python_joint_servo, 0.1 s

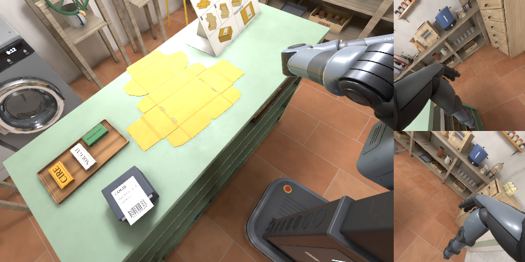R joints 16 13 -12 139 5 -115 22, 472 -197 158, 0 0 -100, 100 0 0, 96, tips 17 -13 122, 29 106 123, 6 107 125, -18 107 121. L joints 33 44 -37 137 29 -103 64, 494 109 146, 0 0 -100, -100 0 0, 96, tips 17 13 122, 29 -106 123, 6 -107 125, -18 -107 121. Torso joints 647. Base. Camera -342 310 646, 34 35 -87, 61 -79 -8
right.servo_j([0.273, 0.221, -0.209, 2.424, 0.093, -2.009, 0.387])
right.gripper.move(0.096)
right.move_thumb(0.017, -0.013, 0.122)
right.move_index(0.029, 0.106, 0.123)
right.move_middle(0.006, 0.107, 0.125)
right.move_ring(-0.018, 0.107, 0.121)
left.servo_j([0.576, 0.775, -0.650, 2.385, 0.499, -1.801, 1.110])
left.gripper.move(0.096)
left.move_thumb(0.017, 0.013, 0.122)
left.move_index(0.029, -0.106, 0.123)
left.move_middle(0.006, -0.107, 0.125)
left.move_ring(-0.018, -0.107, 0.121)
torso.move(0.647)
base.move(0.000, 0.000, 0.000)

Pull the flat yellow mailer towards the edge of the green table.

right.servo_j([0.273, 0.221, -0.211, 2.426, 0.091, -2.011, 0.388])
left.servo_j([0.571, 0.779, -0.645, 2.391, 0.500, -1.801, 1.109])
base.move(-0.002, 0.000, 0.058)
